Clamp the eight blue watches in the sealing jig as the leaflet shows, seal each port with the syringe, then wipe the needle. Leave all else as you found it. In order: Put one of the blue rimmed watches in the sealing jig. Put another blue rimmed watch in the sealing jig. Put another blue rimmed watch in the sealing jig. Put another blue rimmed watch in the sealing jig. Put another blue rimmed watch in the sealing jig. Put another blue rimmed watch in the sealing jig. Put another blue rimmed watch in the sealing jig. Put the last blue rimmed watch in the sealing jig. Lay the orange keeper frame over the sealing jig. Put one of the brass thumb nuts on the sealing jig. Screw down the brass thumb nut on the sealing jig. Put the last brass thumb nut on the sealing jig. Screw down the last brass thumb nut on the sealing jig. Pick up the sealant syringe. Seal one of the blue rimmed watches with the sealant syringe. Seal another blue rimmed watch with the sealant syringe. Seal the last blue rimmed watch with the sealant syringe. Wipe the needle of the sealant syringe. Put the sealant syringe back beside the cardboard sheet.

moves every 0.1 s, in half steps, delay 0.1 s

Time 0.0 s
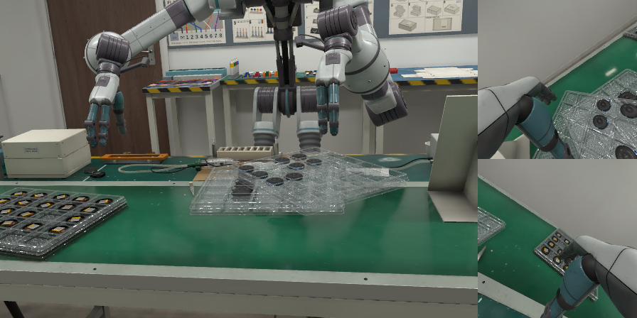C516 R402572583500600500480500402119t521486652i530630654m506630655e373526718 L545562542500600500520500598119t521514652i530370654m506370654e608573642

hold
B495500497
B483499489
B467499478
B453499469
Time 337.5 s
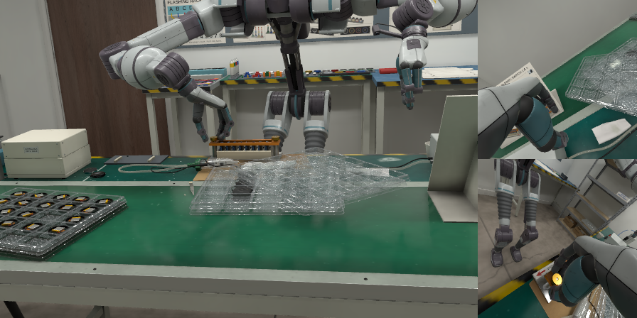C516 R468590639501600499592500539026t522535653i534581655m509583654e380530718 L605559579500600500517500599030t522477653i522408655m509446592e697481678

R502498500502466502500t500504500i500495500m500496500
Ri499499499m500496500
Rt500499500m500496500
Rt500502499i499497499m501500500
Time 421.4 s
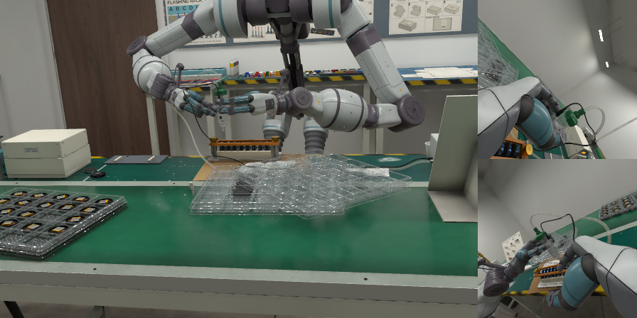C516 R467576669589542485484500401031t521522653i522594655m509554593e386530808 L479563637402500518518500598038t520472654i530413654m506414654e640592695

Re498504490
R500500498
hold
hold
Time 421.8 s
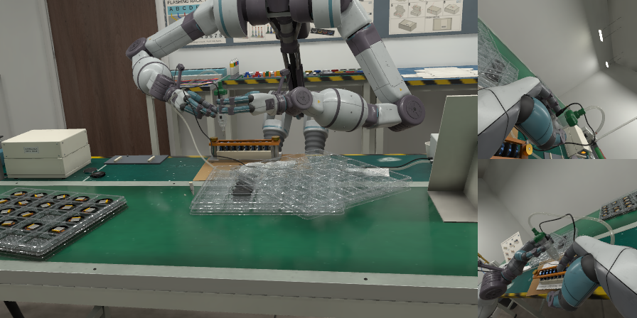C516 R467576667589542485483500401031t521522653i522594655m509554593e385531806 L479563637402500518518500598038t520472654i530413654m506414654e640592695

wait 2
R502498500
hold
Lt504476494
hold
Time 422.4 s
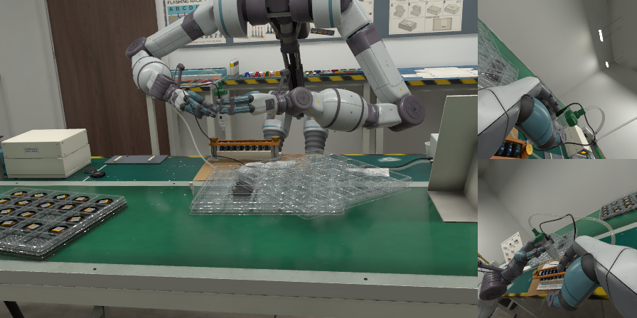C516 R468576667589542485483500401031t521522653i522594655m509554593e385531805 L479563637402500518518500598038t520472654i530413654m506414654e640592695

hold
hold
R500500492 L500502500
R498500480t500499500 L498502500
R495500464 L496506499
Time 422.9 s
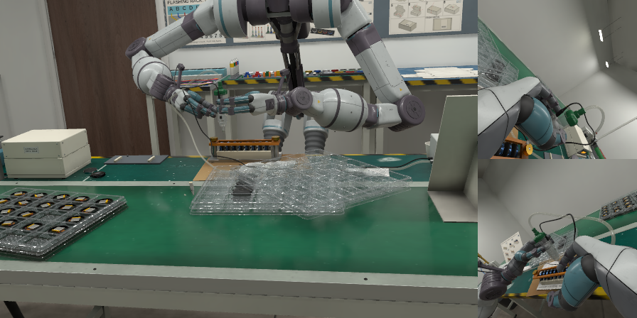C516 R468576666589542485483500401031t521522653i522594655m509554593e385531805 L479563637402500518518500598038t521472654i530413654m506414654e640592695

R494500452 L494508499
R494502444 L494510499
R494500442 L494510499
R492500442500502500500 L496508499502500500500
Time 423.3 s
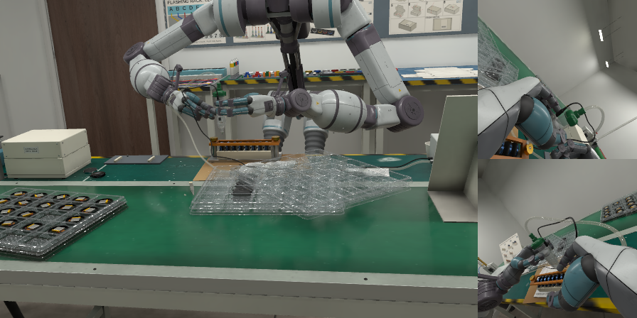C516 R467576657589542485484500401032t521522653i522594655m509554593e384537797 L478565637402500518518500598038t521472654i530413654m506414654e639593695

R495500446
R496502452 L500502500
R497502458
R499502465
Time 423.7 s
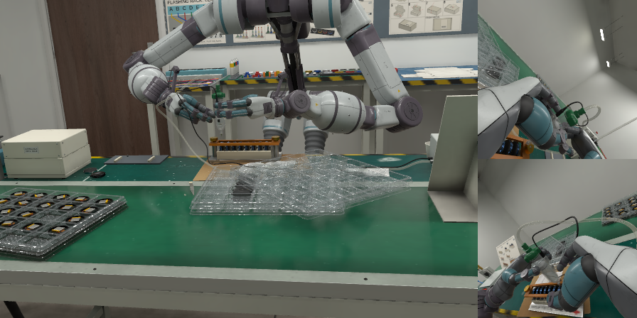C516 R466576646589542485483500401032t521522653i522594655m509554593e385545788 L477566637402500518518499598038t521472654i530413654m506414654e638593695

R500502469
R499500478
R499500486
hold
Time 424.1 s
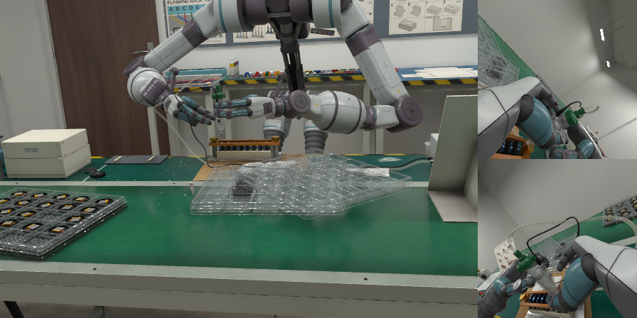C516 R466576639589542485483500401032t521522653i522594655m509554593e386550782 L477566637402500518518499598038t521472654i530413654m506414654e638593696

hold
hold
hold
hold
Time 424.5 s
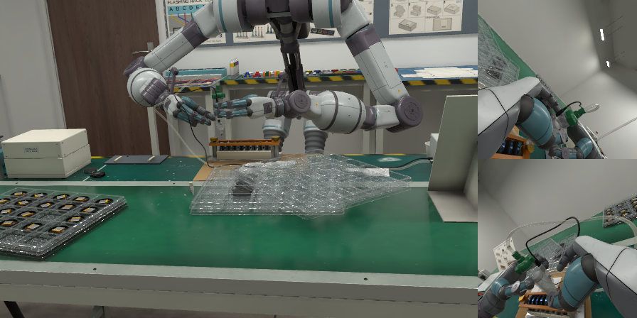C516 R466577638589542484483500402032t521522653i522594655m509554593e386550781 L477566637402500518518499598038t521472654i530413654m506414654e638593695

R504502499
R510504498 L500502500
R518506496 L502504500
R523506493500500502500 L502506500
R523506493 L502506498
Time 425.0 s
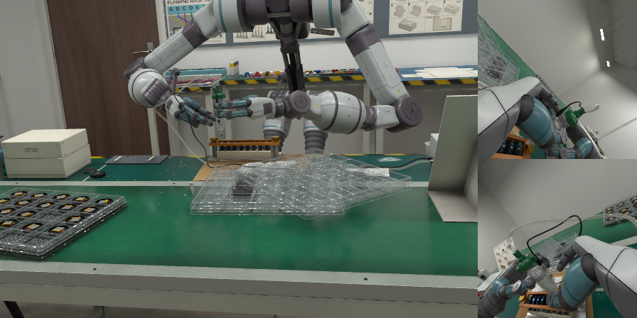C516 R468577638589542484483500401032t521522653i522594655m509554593e386551781 L477566637402500518518499598038t521472654i530413654m506414654e638593696

R522506496
R518508498 L500502500
R516508499
R512506498
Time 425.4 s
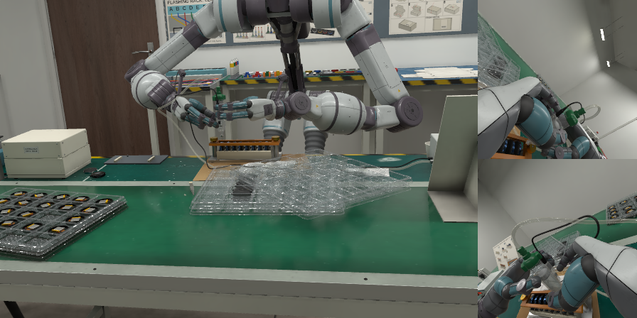C516 R472579637589543484483500402032t521522653i522594655m509554593e387554778 L477567637402500518518499598038t521472654i530413654m506414654e638593696

R508502498
hold
R500500500
hold
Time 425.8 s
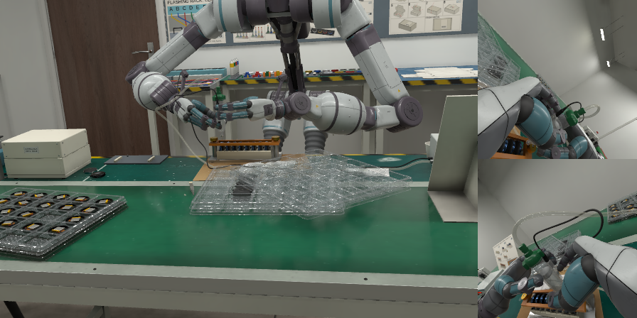C516 R474580637589543484483500402032t521522653i522594655m509554593e388555778 L477567637402500518518499598038t521472654i530413654m506414654e638593696

hold
hold
hold
hold
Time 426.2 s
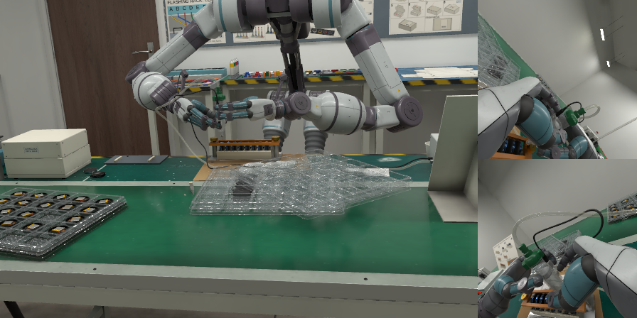C516 R474580637589543484483500402032t521522653i522594655m509554593e388555778 L477567637402500518518499598038t521472654i530413654m506414654e638593696

hold
R498500500 L498502500
L498504500
L498506502
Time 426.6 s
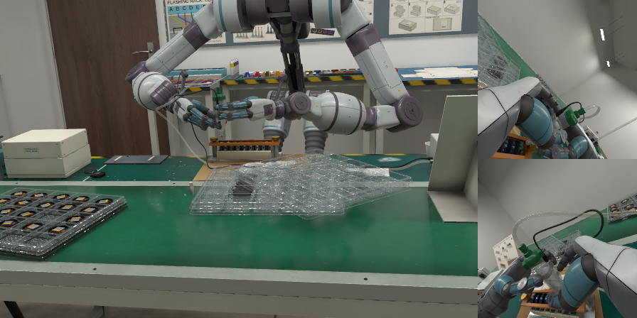C516 R474580637589543484483500402032t521522653i522594655m509554593e388555778 L477568637402500518518499598038t521472654i530413654m506414654e638593696

L500506500
L500504500
hold
hold
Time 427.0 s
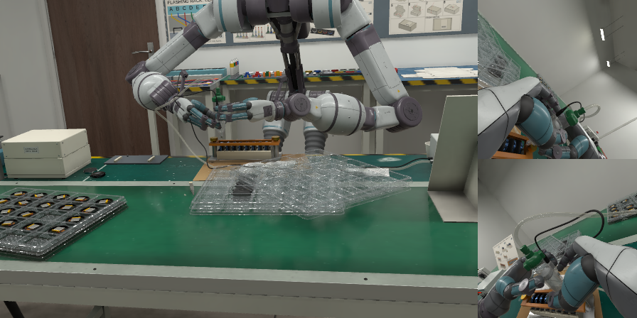C516 R473580637589543484483500402032t521522653i522594655m509554593e388555778 L477568637402500518518499598038t522472654i530413654m506414654e638593697

L500502500
hold
hold
R500502500502500500500 L500498500
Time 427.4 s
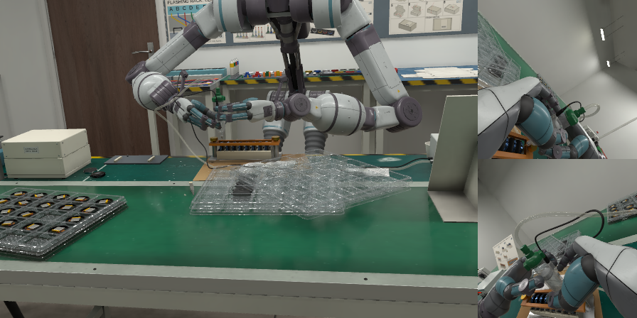C516 R473580637589543484483500402032t521522653i522594655m509554593e388555778 L477568637402500518518499598038t522472654i530413654m506414654e638593697

R500502498504500501500 L500496500t501476493i500514497
R500502498504500501500 L500496498
hold
L502500498
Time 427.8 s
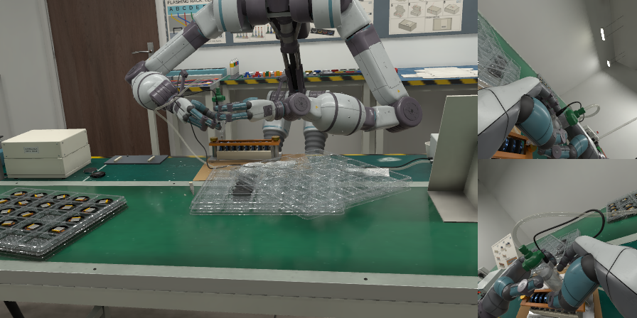C516 R473580637589544485483502402032t521522653i522594655m509554593e388555777 L477568637402500518518499598038t521471653i530412654m506414654e638593696

L502504498
hold
L500504500
hold
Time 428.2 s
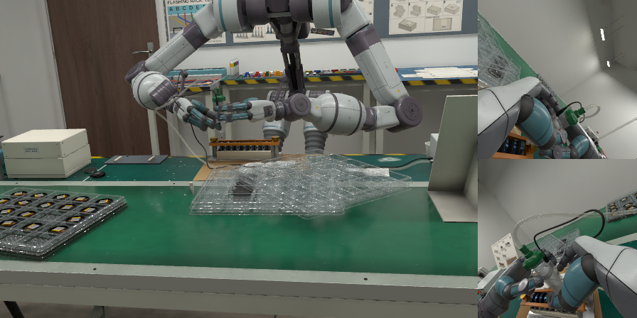C516 R473580637589544485483502402032t521522653i522594655m509554593e388555777 L477568637402500518518499598038t522471653i530412654m506414654e638593696

hold
R500502500498500498500 L500500500
R498502500e496498503 L500498500
R498502500498500498500e496496501 L498496500
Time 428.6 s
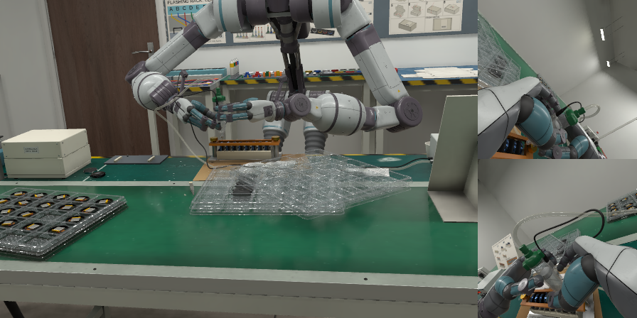C516 R474580637589543485483502402032t521522653i522594655m509554593e388555777 L477568637402500518518499598038t522471653i530412654m506414654e638593696

L496498503
hold
L500504502
L500504500
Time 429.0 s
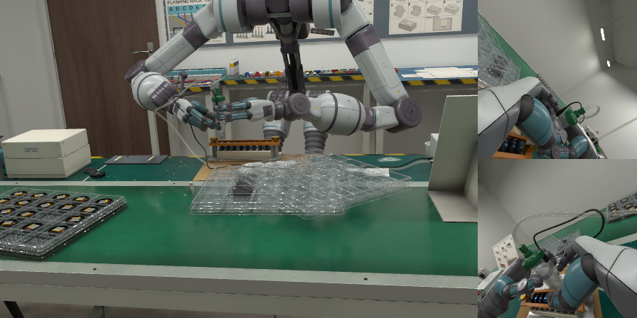C516 R473580637589543485483501402032t521522653i522594655m509554593e387554777 L477568637402500518518499598038t521471653i530412654m506414654e638594696

L500504500
hold
hold
Rt500503500i500496500 L500502500
R500500500500500498500t500505500i500495500
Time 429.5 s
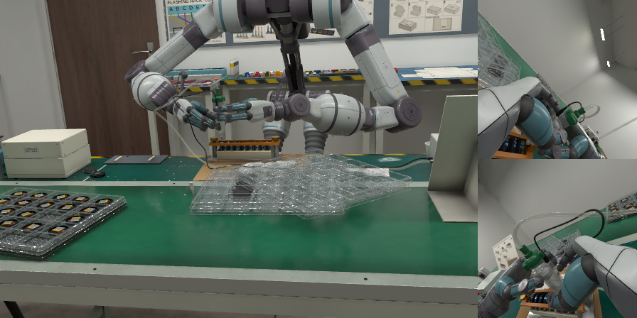C516 R473580637589543485483501402032t521522653i522594655m509554593e387554777 L477569637402500518518499598038t522471653i530412654m506414654e638594697

Ri500495500
Rt500504500i501495500
R500500500t500501500i500498500m500500499
Rt500505499i501494499m500500498
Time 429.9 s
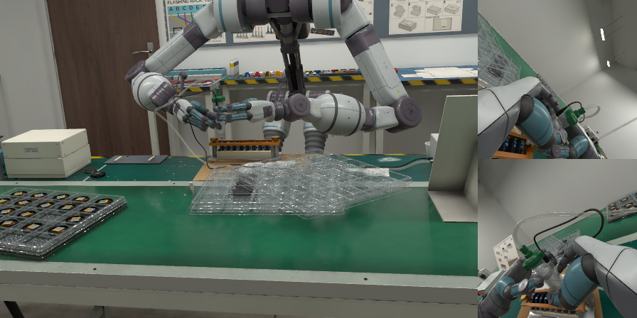C516 R473580637590542485483501402025t522525653i522588655m509554593e388554778 L477569637402500518518499598038t522471653i530412654m506414654e638594697

Rt500510498i501490498m500499496
Rt501512498i502489498m500499496 L500502500
Ri501491498m500500496
Rt501511498m500500496
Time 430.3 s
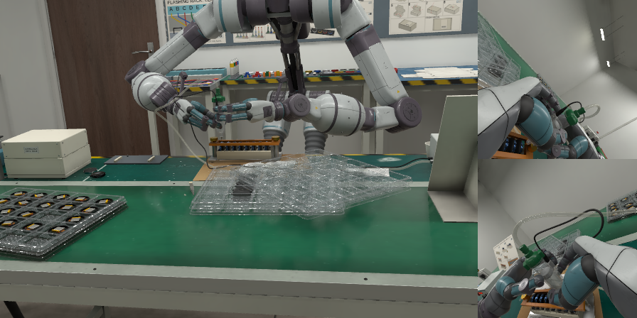C516 R473580637590542485483501402020t522528653i523583654m509553589e388554778 L477569637402500518518499598038t522471653i530412654m506414654e638594697

Ri501491498m500500496
Rt501512498m500500496
Rm500500496
hold
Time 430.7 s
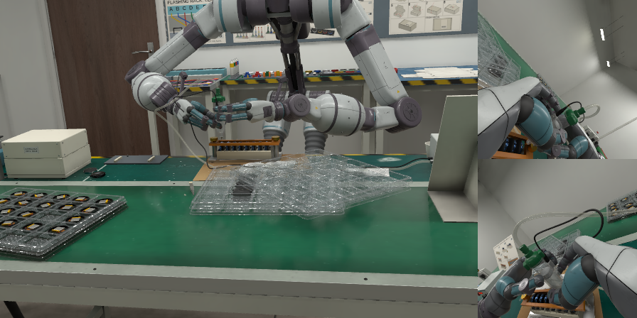C516 R473580637590542485483501402020t522528653i523583654m509554584e388554778 L477569637402500518518499598038t522471653i530412654m506414654e637594697

Rm500500496
hold
hold
Rm500501499
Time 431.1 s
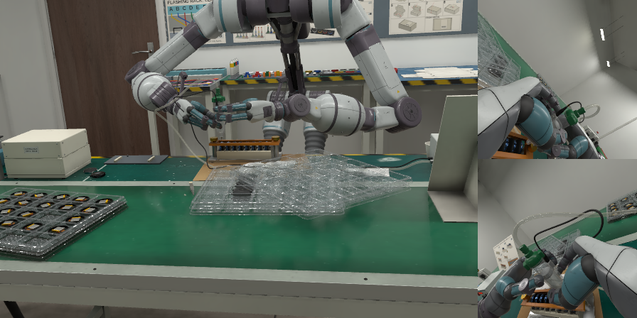C516 R473580637590542485483501402020t522528653i523583654m509554580e388554778 L477569637402500518518499598038t522471653i530412654m506414654e637594697

Rt500508499i500496499m500501502
R500500498500500502500t500499500i499505500m500500507
Rt500495501i499510501m500500510
Rt500494500i499511500m500501509 Lt501477494i500515496
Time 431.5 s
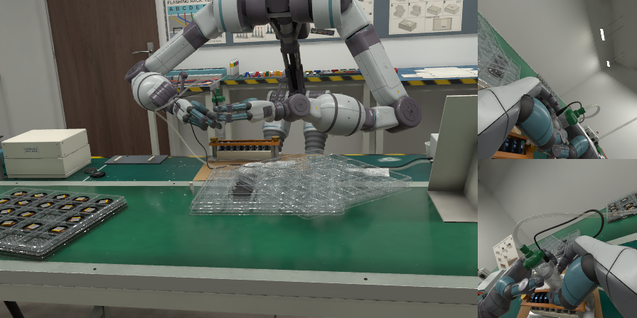C516 R473580637589542485483501402023t522526653i522586654m509554584e388554778 L477569637402500518518499598038t522471653i530412654m506414654e637594697

R500500500t500495500i499507500m500500507 L500500500
R502500502t500497500 L500496500
R508500500t500499500 L504492499
R514500497 L510490498
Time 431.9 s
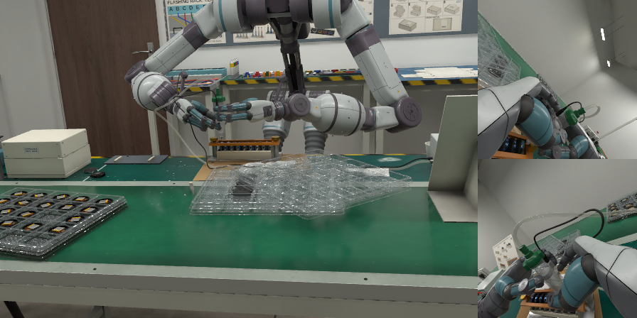C516 R474580637589543485483501402033t521521653i521595654m509554593e387554777 L477568637402500518518499598038t521471653i530412654m506414654e638594697

R522498496t500501500 L520492496
R523498495 L523496495
R518498498 L520500498
R510498498 L512502500
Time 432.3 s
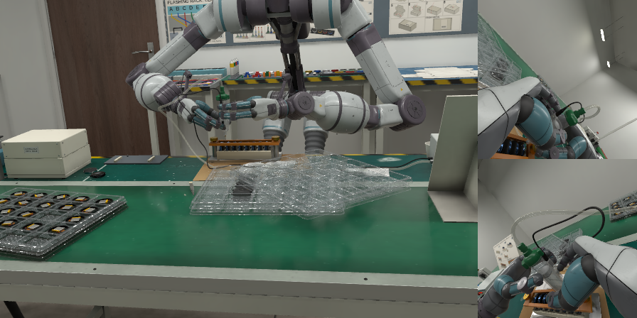C516 R478580636589543485483501402032t521521653i521595654m509554593e389556776 L481567636402500518518499598038t521471653i530412654m506414654e641592696

L506502499
R500500500
hold
hold
R500500502498500500500 L500502502
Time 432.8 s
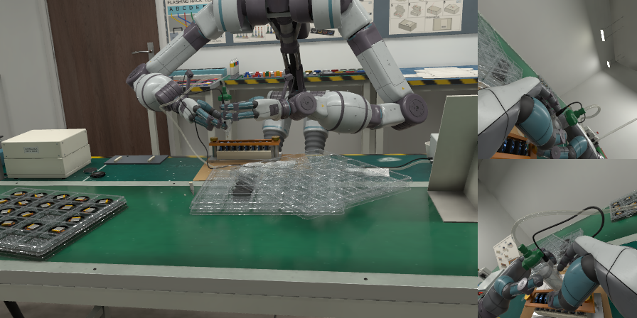C516 R478580636589543485483501402032t521522653i521595654m509554593e389557775 L482568636402500518518499598038t521471653i530412654m506414654e643591696

R501500504496500501500 L501504504
L501504504
L500504502
L500504500
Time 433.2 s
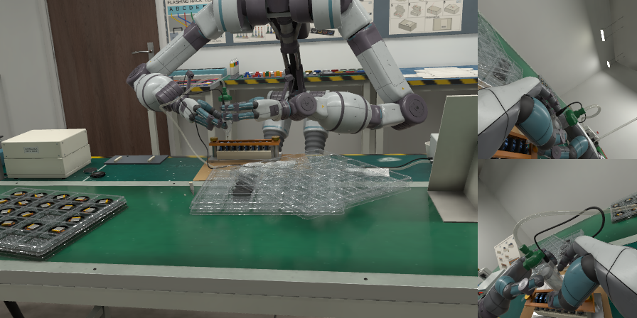C516 R479580636589543484483499402032t521522653i521595654m509554593e389557776 L482568637402500518518499598038t521471653i530412654m506414654e643591697

L500504500
L500502500
hold
hold
R500500500500500498500t500503500i500497500 L500502500
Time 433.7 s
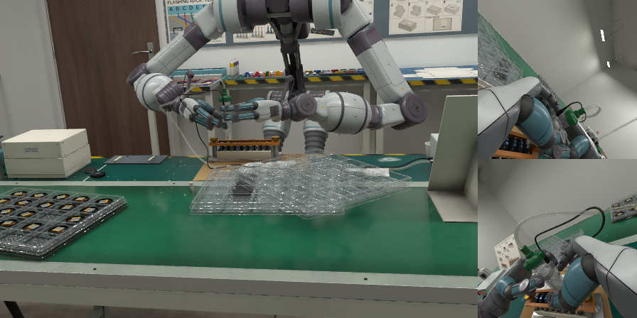C516 R479580636589543484483499402032t521522653i521595654m509554593e389557776 L482569637402500518518499598038t521471653i530412654m506414654e643591698

Rt500505500i501494500
R500502500500500498500i501491501
Rt500504500i501496500
Rt500504500i500496500
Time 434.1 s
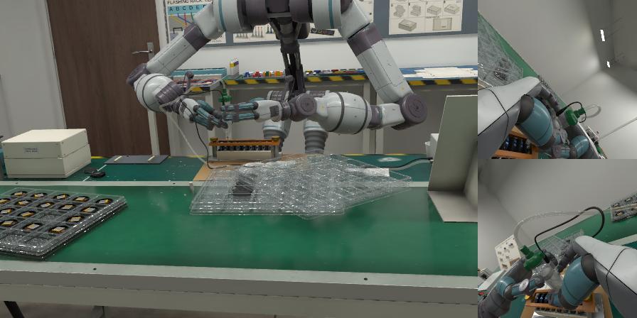C516 R479580636589542484483499402026t522525653i522589655m509554593e389557776 L482569637402500518518499598038t521471653i530412654m506414654e643591698

Rt500501500
Rt500504499i500495499m500500499
Rt500509498i501490498m500500496
Rt501512498i502488498
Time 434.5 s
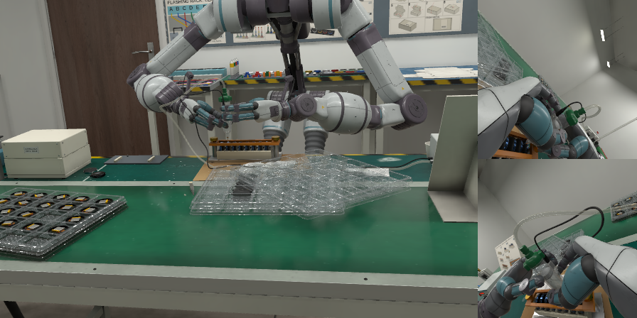C516 R479580636590541484483499402022t522527653i523585654m509554592e389557776 L482569637402500518518499598038t521471653i530412654m506413654e643591698

Rm500500496 Lt503477494m500508497
Ri501490498m500500496
Rt500512498i501489498m500500496
Ri501490498m500500496
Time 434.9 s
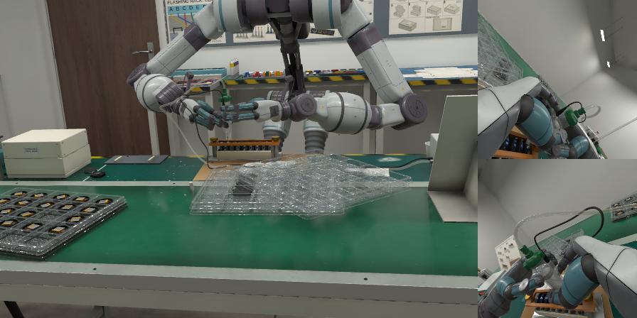C516 R479580636590541484483499402020t522528653i523583654m509554587e389557776 L482569637402500518518499598038t522471653i531412654m506414654e643591698

Rt500511498m500500496
Rt500510498i501492498m500500496
Rt500508499i501493499m500500496
Rt500507499i501494499m500501498
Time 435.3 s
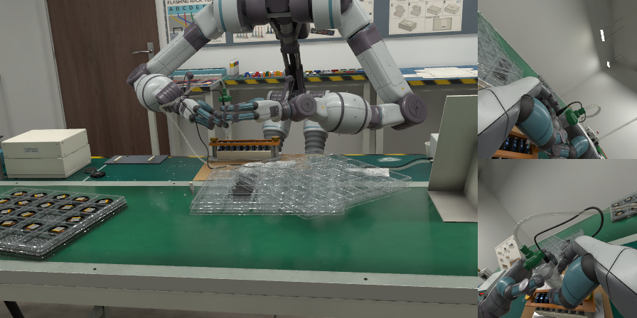C516 R479580636590541484482499402020t522528653i523583655m509554581e389557776 L482569637402500518518500598038t522471653i531412654m506414654e643591698

Rt500506499i501495499
Rt500504499i500499499m500500503
R500500498500500502500t500498500i499506500m500500507
Rt500495500i499510500m500498510
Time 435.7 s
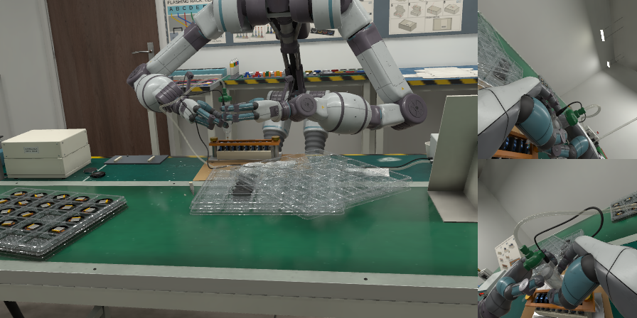C516 R479580636590541484482499402021t522527653i523584655m509555582e389557776 L482569637402500518518500598038t522471653i531412654m506414654e643591698

Rt500495500i499510500m499499509
R500500500t500496500i499506500m499500506 L500498500
R502500500t500498500 L502494500
R508500500 L506492499
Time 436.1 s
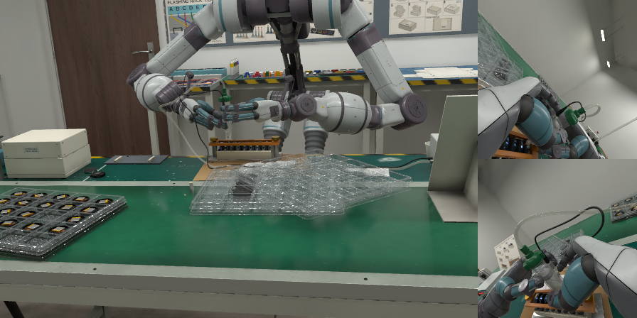C516 R479580636589542484482499402032t521522653i521594655m508554592e389557776 L482569637402500518518499598038t522471653i530412654m506414654e643591698

R516500499 L510490498
R522500497498500502500 L518494496
R523500495 L524498497
R518500496 L522502497
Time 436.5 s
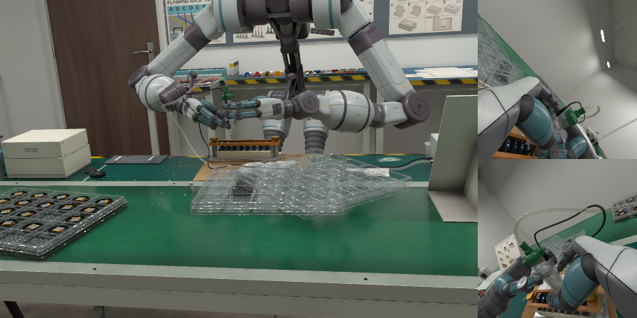C516 R482580636589543483483498402032t521521653i521595655m508554592e391559775 L485567636402500518518499598038t522471653i530412654m506414654e645590697

R510500498 L514502499
hold
hold
hold
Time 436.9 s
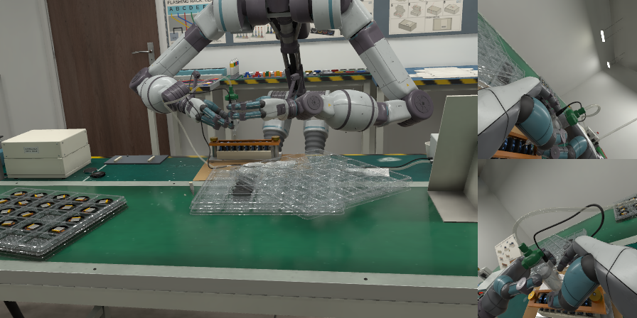C516 R484580635589543483482498402032t521521653i521595655m508554592e392562774 L487568636402500518518499598038t522471653i530412654m506414654e648588698

R500500500502500498500 L500500498
L499502496
R500500498 L500504498
L500506500
